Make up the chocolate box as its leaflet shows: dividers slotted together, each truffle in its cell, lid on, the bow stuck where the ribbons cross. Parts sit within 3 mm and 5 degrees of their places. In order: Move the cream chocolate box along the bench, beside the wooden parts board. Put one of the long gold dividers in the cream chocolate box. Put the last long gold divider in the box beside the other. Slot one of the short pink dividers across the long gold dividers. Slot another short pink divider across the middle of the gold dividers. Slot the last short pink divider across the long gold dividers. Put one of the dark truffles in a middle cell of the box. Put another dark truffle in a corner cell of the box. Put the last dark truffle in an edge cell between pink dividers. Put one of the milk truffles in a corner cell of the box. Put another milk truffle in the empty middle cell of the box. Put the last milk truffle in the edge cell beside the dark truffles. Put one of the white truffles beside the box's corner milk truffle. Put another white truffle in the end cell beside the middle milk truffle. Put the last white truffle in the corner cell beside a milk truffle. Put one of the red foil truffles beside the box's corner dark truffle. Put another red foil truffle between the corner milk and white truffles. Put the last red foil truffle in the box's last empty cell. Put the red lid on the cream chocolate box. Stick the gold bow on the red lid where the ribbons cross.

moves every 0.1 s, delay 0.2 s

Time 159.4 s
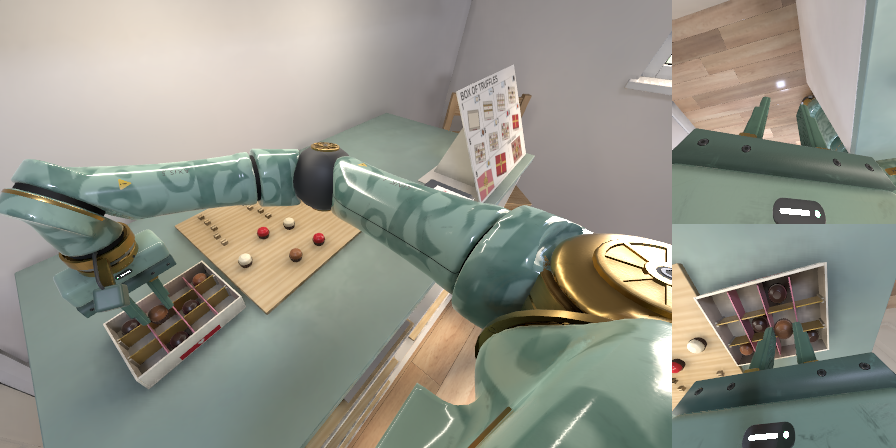C541 R425598310500600500436500423025e493550334 L366592251500600500595500532038e379553182 E454542

R500509501501500501500
R500511501
R500509501
R500507500
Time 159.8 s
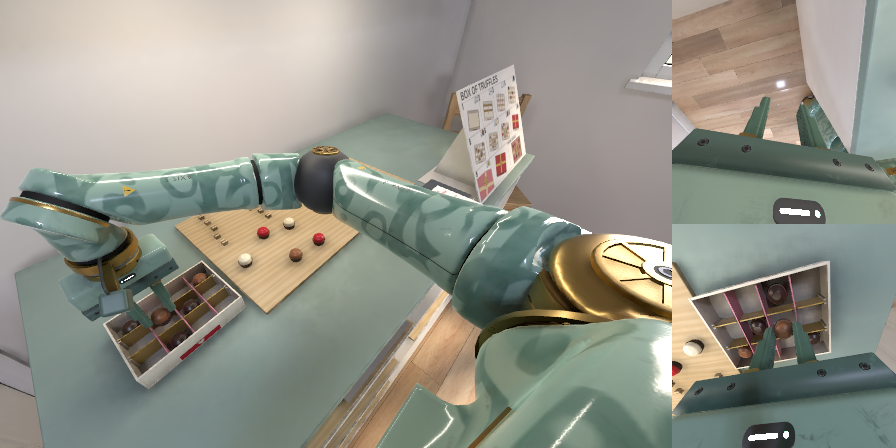C541 R425601310500600501436500423025e494552334 L366592251500600500595500532038e379553182 E454542

R500504499
R500502499
hold
hold
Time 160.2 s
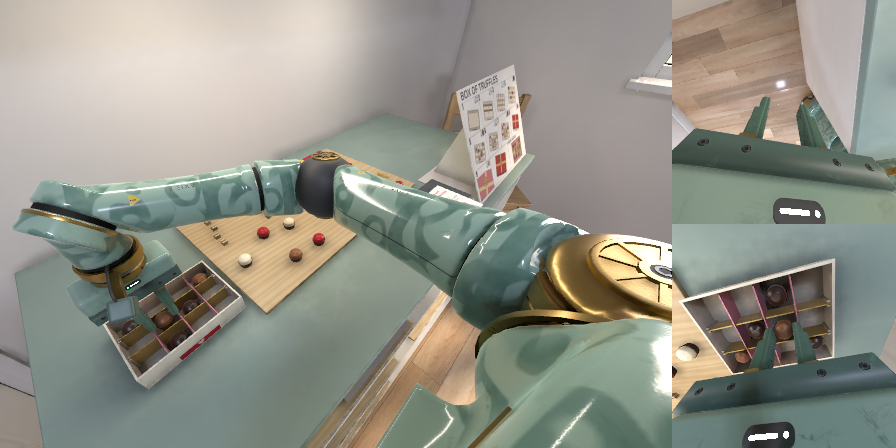C541 R425604310499600501436500423025e494553334 L366592251500600500595500532038e379553182 E454542

R501499500
R501499500500500500513
hold
hold
hold
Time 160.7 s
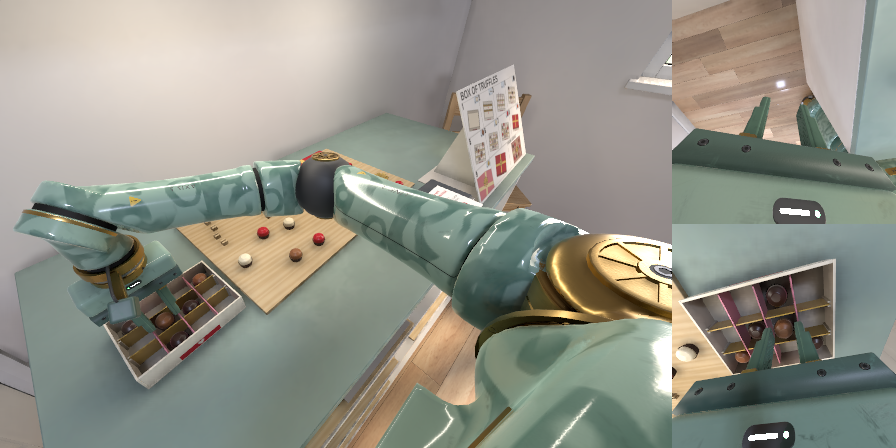C541 R425604310499600501436500423038e494553334 L366592251500600500595500532038e379553182 E454542

R500498500
R501491500
R505484502
R518482513
R533485524
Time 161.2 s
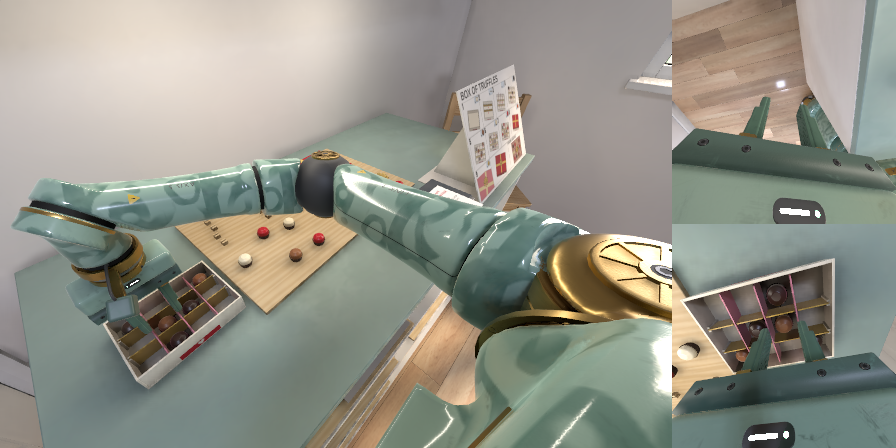C541 R426601310499600501436500423038e494551335 L366592251500600500595500532038e379553182 E454542

R545491532e544499527
R550496537
R551499538
R551500537
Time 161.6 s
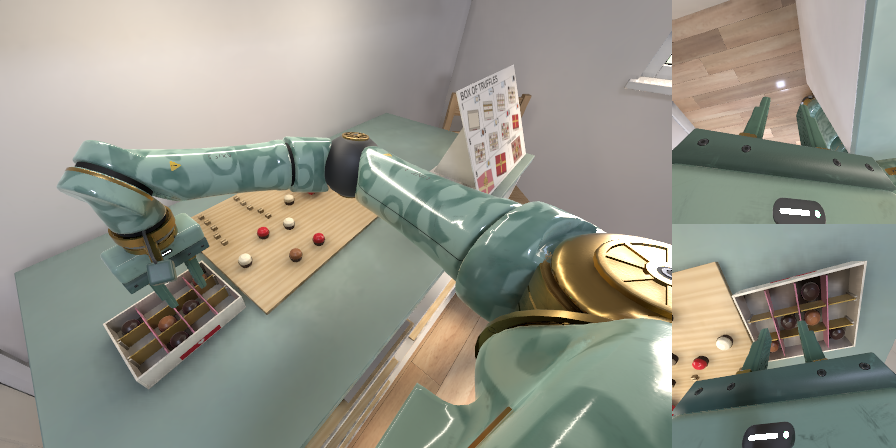C541 R441596321499600501436500424038e513549345 L366592251500600500595500532038e379553182 E454542

R552501537
R551501537
R545503533
R538506527
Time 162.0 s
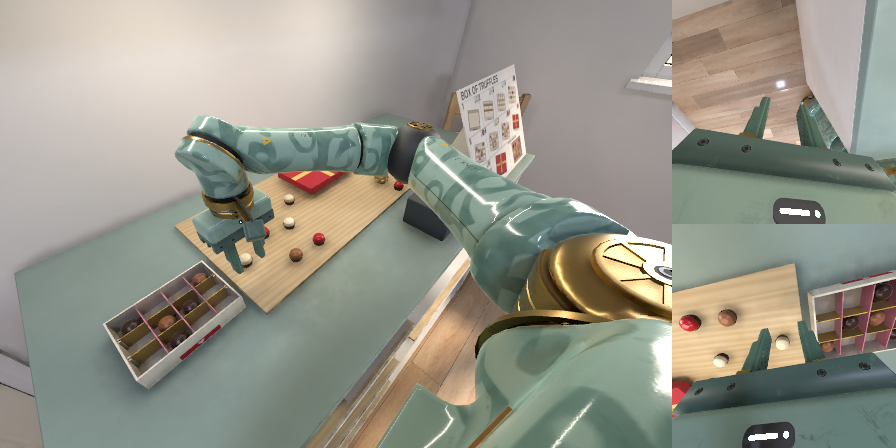C541 R463596337499600500436500423038e537548351 L366592251500600500595500532038e378553182 E454542

R524508517
R512509508
R504506503
hold
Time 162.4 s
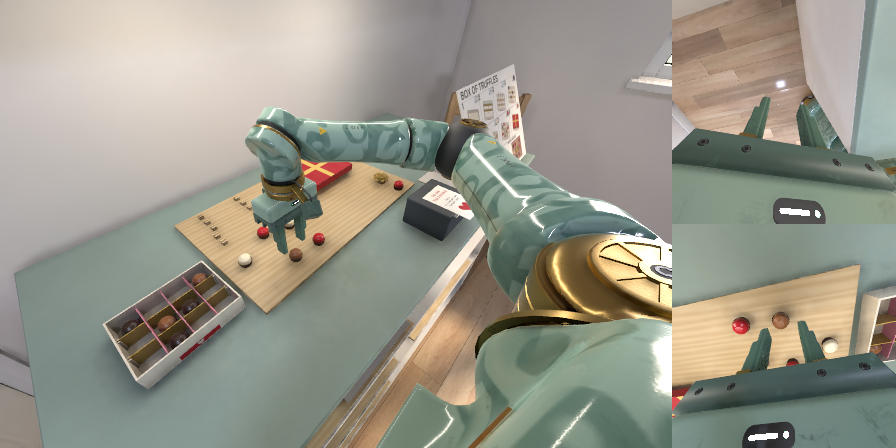C541 R477599347499600500436500423038e550548350 L366591251500600500595500532038e378553182 E454542

hold
hold
hold
R499504499
R498509498
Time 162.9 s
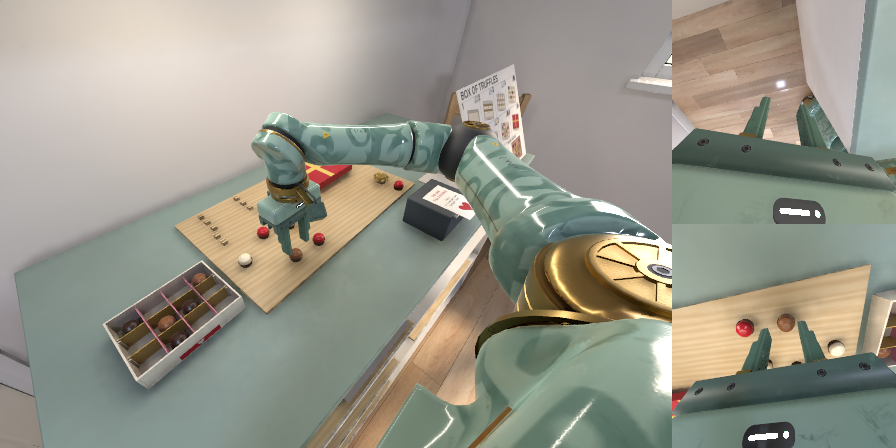C541 R477600347500600500436500423038e550549350 L366592251500600500595500532038e379553182 E454542

R498511499499500499500
R499509500
R500506500
R500504499
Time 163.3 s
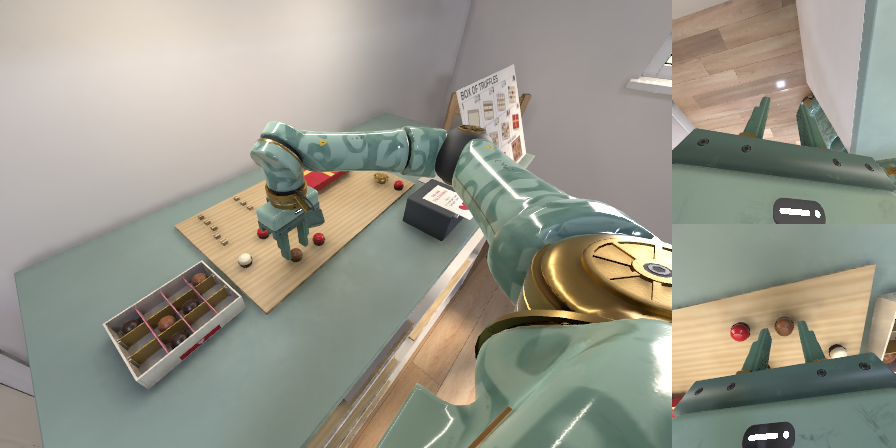C541 R477604347501600499436500423038e549551350 L366592251500600500595500532038e379553182 E454542

hold
hold
hold
R501499500501500500483
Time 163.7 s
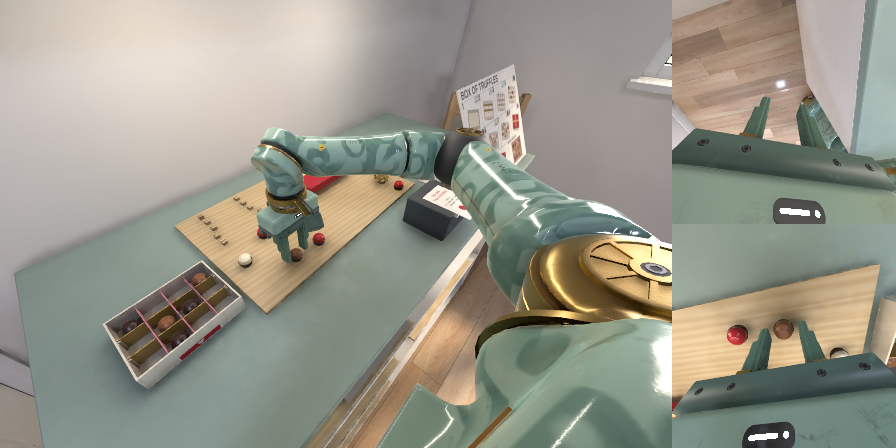C541 R476605347501600499436500423038e549551350 L366592251500600500595500532038e379553182 E454542

hold
hold
hold
R500495500
R500486500
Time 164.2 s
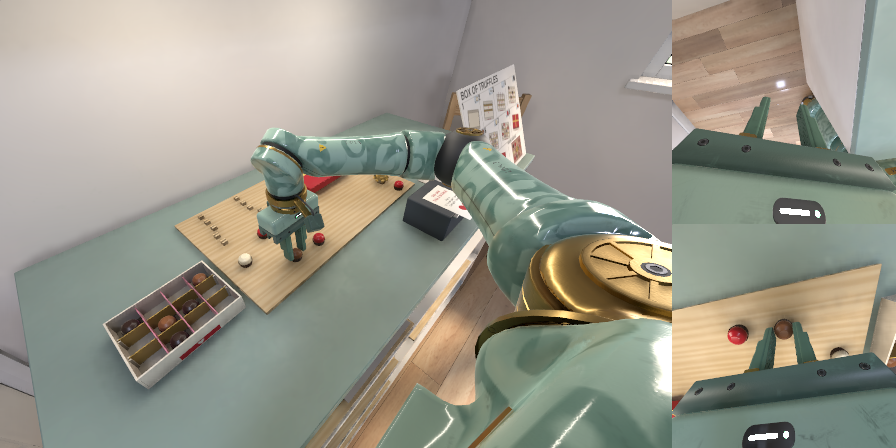C541 R477605347501600500436501423025e549551350 L366592251500600500595500532038e379553182 E454542

R497477495
R490471488
R479473478
R469482467
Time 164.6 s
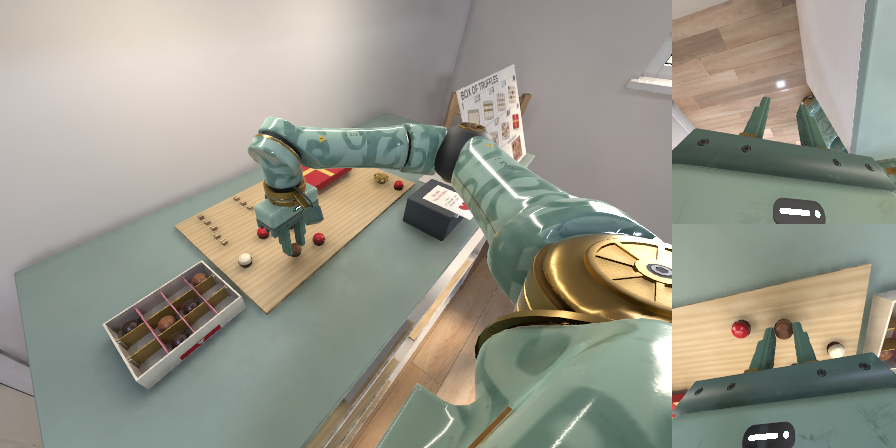C541 R475598346500600500436500424025e546547351 L366591251500600500595500532038e378553182 E454542

R462490460
R461496459
R461500458499500501500
R461502459e452508485
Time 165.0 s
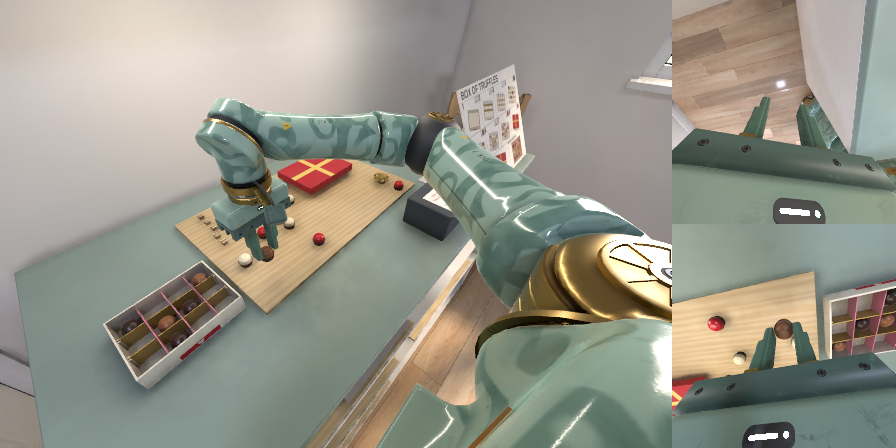C541 R461591331501600500436501424025e527546350 L366592251500600500595500532038e379553182 E454542

R465504464e458509484
R472509470
R481512479
R490512490
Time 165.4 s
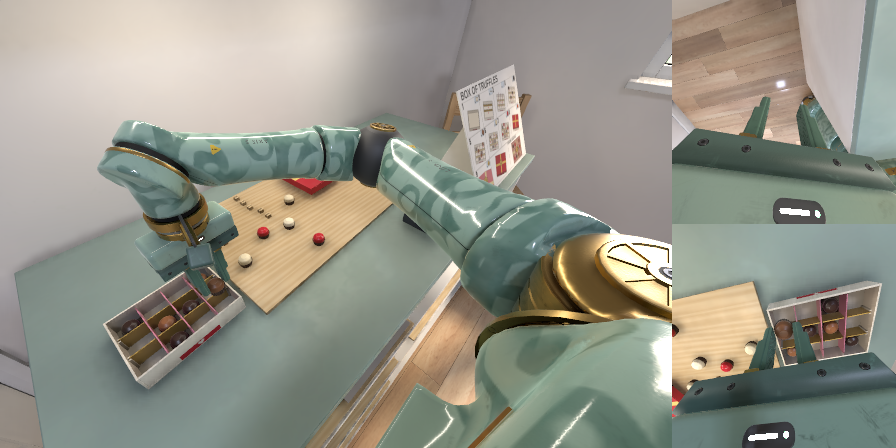C541 R444593315501600500436500423025e508549343 L366592251500600500595500532038e379553182 E454542

R497508497
hold
R501500500
hold
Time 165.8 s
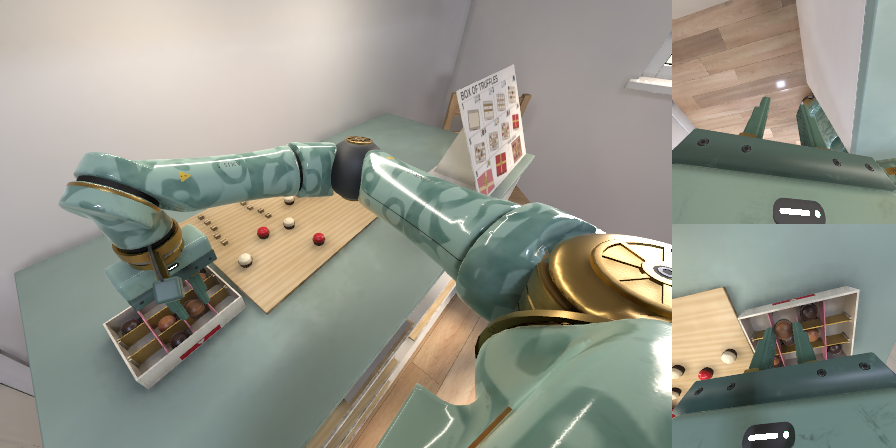C541 R440597311500600500436500423025e505551342 L366592251500600500595500532038e379553182 E454542

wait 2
R501505500
R501510500501500500500
R500512499
R500511499
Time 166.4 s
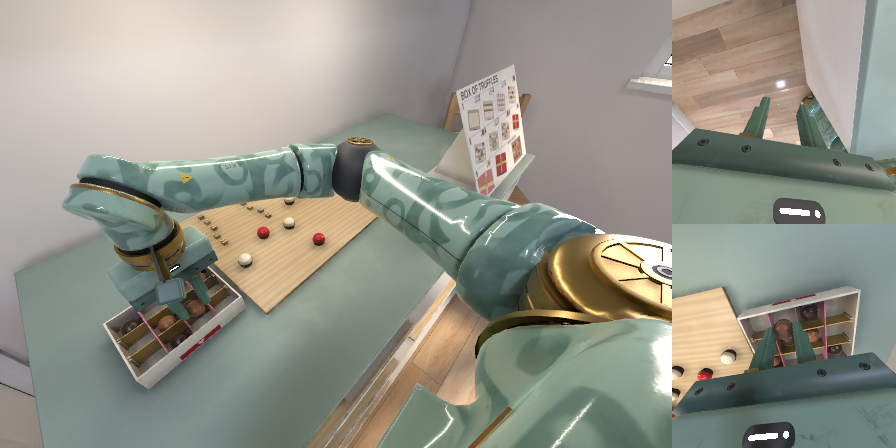C541 R440599311500600500436500423025e505552342 L366592251500600500595500532038e379553182 E454542

R501508500
R501505500
hold
hold
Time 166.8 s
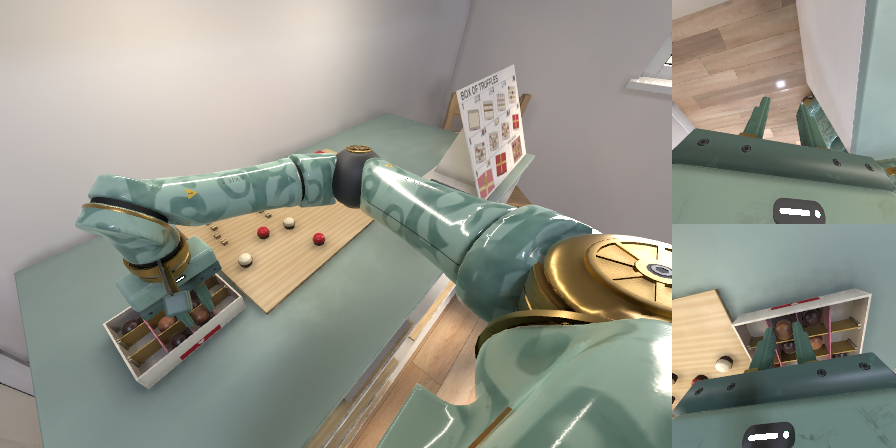C541 R440603311500600500436500423025e506555341 L366592251500600500595500532038e379553182 E454542

hold
R500499500500500500513
hold
hold
hold
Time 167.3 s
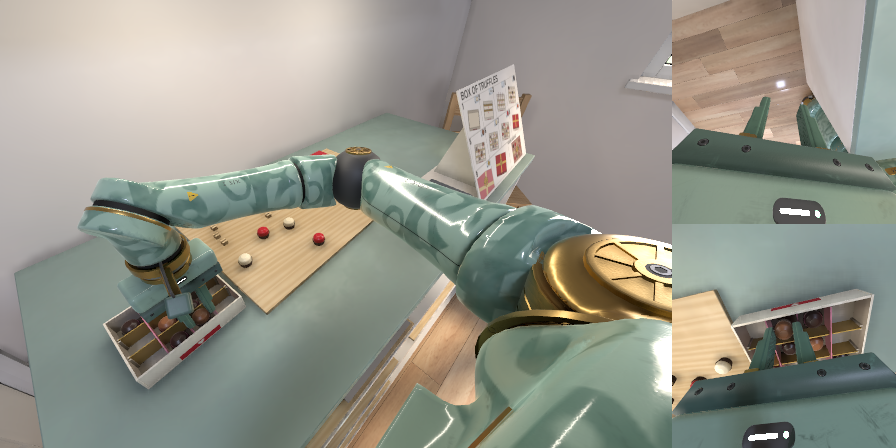C541 R440603311500600500436500423038e505555341 L366592251500600500595500532038e379553182 E454542

R501495500
R501487501
R504483511
R510483528
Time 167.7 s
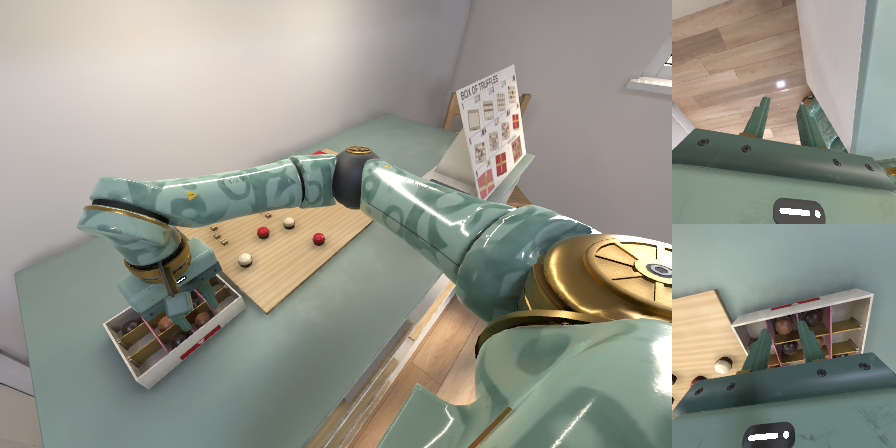C541 R440602311500600500436500423038e506553342 L366592251500600500595500532038e379553182 E454542

R514488545
R516494554
R518497558
R518498559
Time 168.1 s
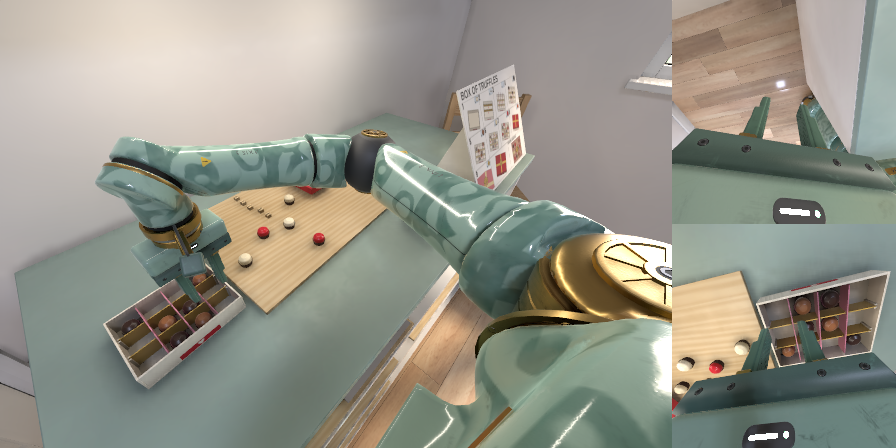C541 R445596326500600500436500423038e516548347 L366592251500600500595500532038e378553182 E454542

R518499559e524499506
R518499559e519498504
R518500560
R518499559
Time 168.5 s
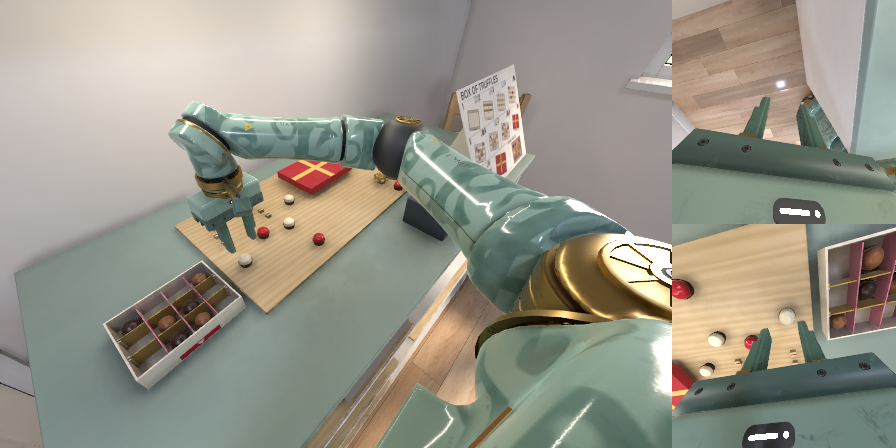C541 R453596352500600500436500423038e526546349 L366592251500600500595500532038e379553182 E454542

R518499559500500501500
R517500558
R516502554
R513504547
